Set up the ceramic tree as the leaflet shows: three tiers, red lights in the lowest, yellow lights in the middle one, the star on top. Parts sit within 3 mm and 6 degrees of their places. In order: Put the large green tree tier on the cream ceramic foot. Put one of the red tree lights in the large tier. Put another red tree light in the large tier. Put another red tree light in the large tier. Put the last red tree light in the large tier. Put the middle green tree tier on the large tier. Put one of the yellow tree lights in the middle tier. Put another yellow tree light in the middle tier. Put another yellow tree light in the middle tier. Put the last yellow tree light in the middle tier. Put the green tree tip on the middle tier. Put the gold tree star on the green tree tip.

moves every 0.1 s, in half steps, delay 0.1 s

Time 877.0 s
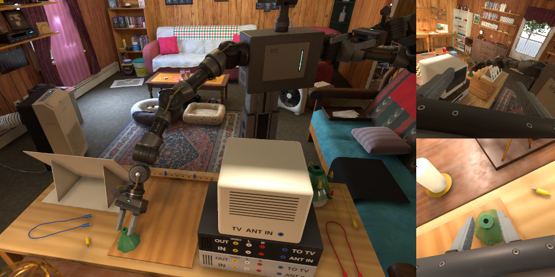C533 R416694391473575439409500541042e457609482 L619555483405514471471500596110e732584523

hold
R500500500
hold
hold
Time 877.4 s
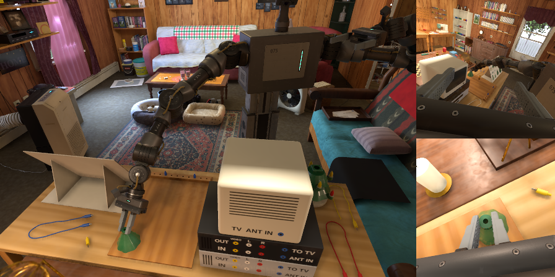C533 R416694391473575439409500541022e457609482 L619555483405514471471500596110e732584523

hold
R501492504500498500500
R507478508500496500500
R521466523500488500500
R545462547500476500500
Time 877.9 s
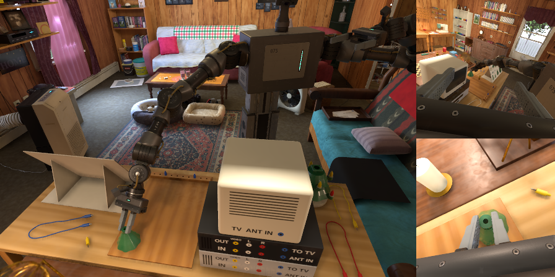C533 R416692391474575439408500539022e452605485 L619555483405514471471500596110e732584523

R566464572500464500500
R578470585500458500500e424436588
R581474588499456498500
R582478586499456498500
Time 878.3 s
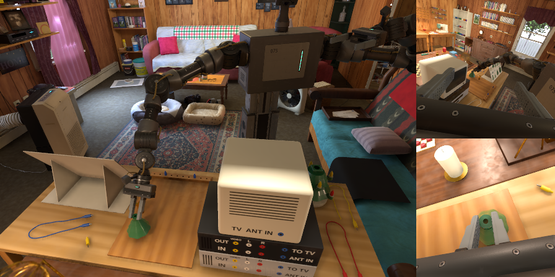C533 R428686404487575435402499518022e438594501 L619555483405514471471500596110e732584523

R582480586499456498500
R583480588499456498500
R583480588499456498500
R585478589500454500500
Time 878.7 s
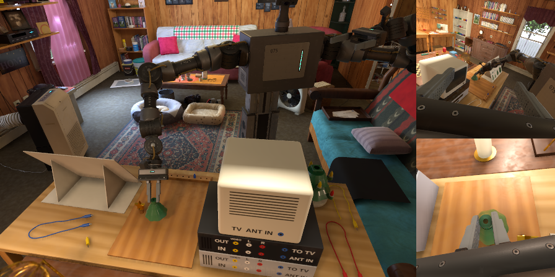C533 R444682420506575434400500491022e431587514 L619555483405514471471500596110e732584523

R589478588500454500500
R595476586500456500500
R600476583501456498500
R605476579501456498500
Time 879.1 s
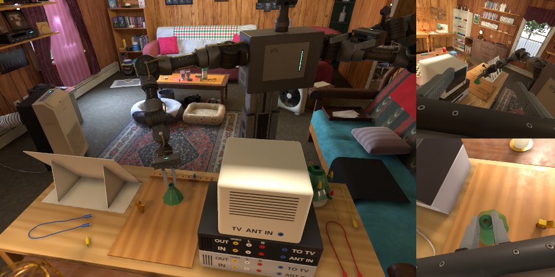C533 R461678436524575438407499463022e428582524 L619555483405514471471500596110e732584523

R608476576501458498500
R613474570500460500500
R617472561500462500500
R619474556500464500500
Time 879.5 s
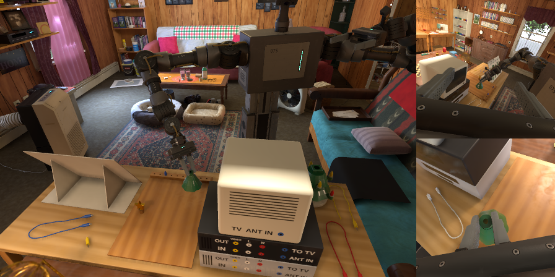C533 R481673450539575447420499440022e427580527 L619555483405514471471500596110e732584523

R623474547499466498500
R622474538499470498500
R624474530499472498500
R624474523502476499500
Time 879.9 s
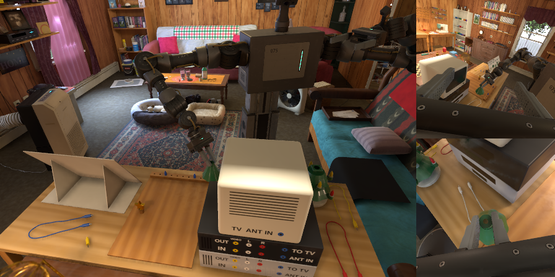C533 R504668458550575456434499425022e429583521 L619555483405514471471500596110e732584523

R625474514502480499500e533528415
R625472504500482500500
R624474496500484500500
R625476492500486500500
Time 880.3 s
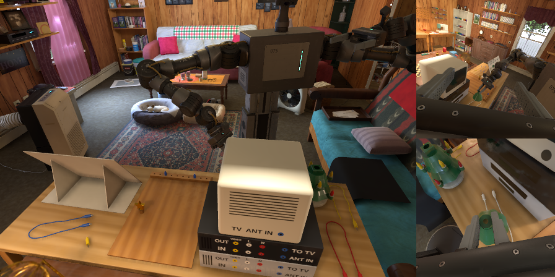C533 R528664460555575463445500417022e436589503 L619555483405514471470500596110e732584523

R625476485500490500500
R623474480500492500500
R622476476500494500500e605504383
R621476472500494500500e613494391
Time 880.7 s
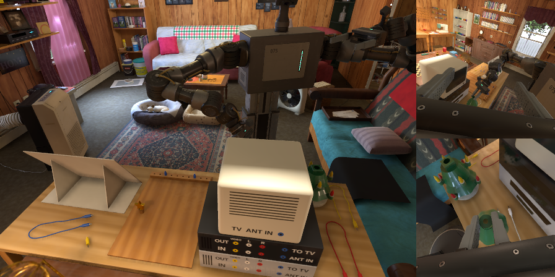C533 R551659456557575467450500413022e452592481 L619555483405514471470500596110e732584523

R621476472e620488399
R621476472499496498500e622484413
R617476473499496498500e620480426
R613476474500494500500e615482438
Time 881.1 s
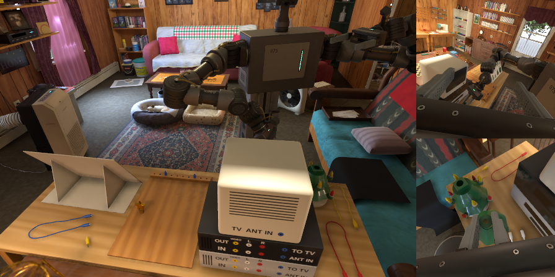C533 R574655450559575469453500412022e474589463 L619555483405514471470500596110e732584523

R598480479e603486452
R573484484500496500500e575490471
R541490492e542494485
R518494497e519496494
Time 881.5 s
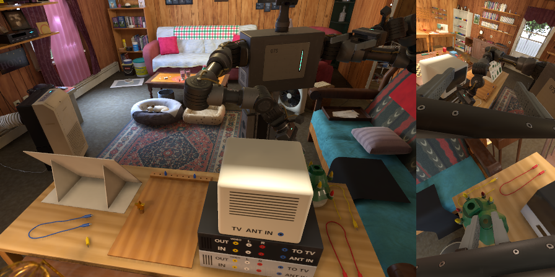C533 R591652446559575471456500410022e489587456 L620555483405513471470500596110e732584523

hold
hold
hold
R513500502
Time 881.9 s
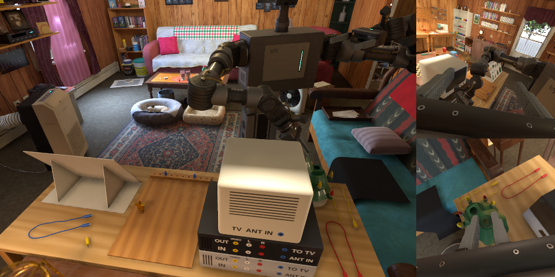C533 R593652446560575471456500410022e490587455 L619555483405514471471500596110e732584523

R529500506
R543500510498502501500
R547502511
R547502511
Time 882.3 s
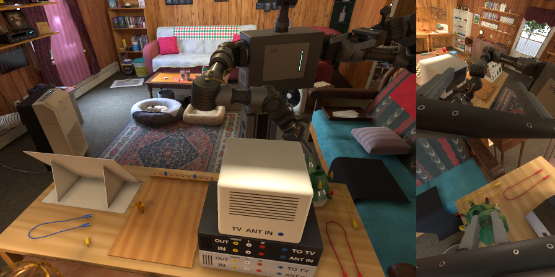C533 R598652447559575470455500411022e498587453 L619555483405514471470500596110e732584523

R545502510
R540502509
R534504509
R525504505500502500500
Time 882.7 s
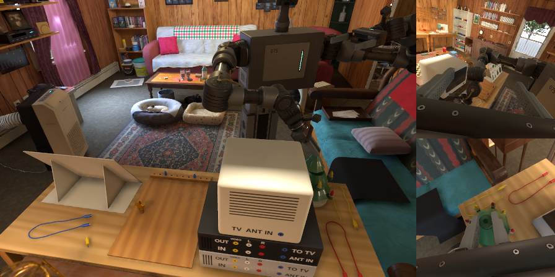C533 R606653449559575470455499411022e507588452 L619555483405514471470500596110e732584523

R516506506
R507508502
R502512501
R500512500
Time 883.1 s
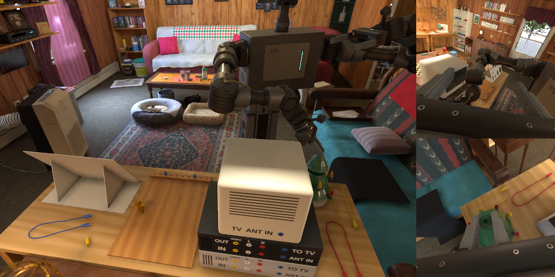C533 R609654449559575469454499411022e509589451 L619555483405514471471500596110e732584523

R500512500
R500512500
R498510501
R498506501
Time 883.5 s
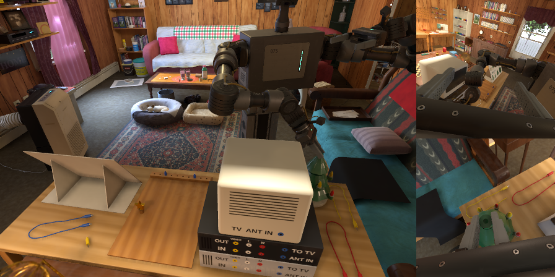C533 R610656449559575469454500411022e509592452 L619555483405514471471500596110e732584523

hold
hold
hold
R501506502
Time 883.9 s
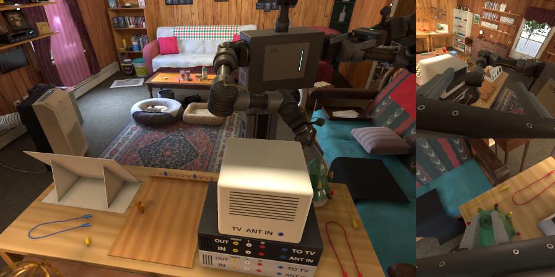C533 R609657449559575469454500411022e509592452 L619555483405514471470500596110e732584523

R501512502502498499500
R501516502
R498512501
R498506501
